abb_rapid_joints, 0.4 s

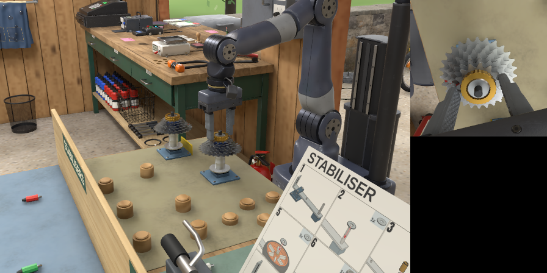R joints -7 13 86 0 81 -91, 440 46 1011, 0 0 -100, 99 14 0, 53. Torso joints 403. Base. Camera 987 1044 1457, -42 -83 -37, -89 45 -1
MoveAbsJ [-6.8,13.5,86.0,0.0,80.6,-91.1], vmax, fine, tool0;
g_MoveTo 52.8;
Set_torso [403.3];
Set_base [0.0,0.0,0.0];

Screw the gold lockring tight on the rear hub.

MoveAbsJ [-6.8,13.4,86.0,-0.1,80.6,-142.6], vmax, fine, tool0;
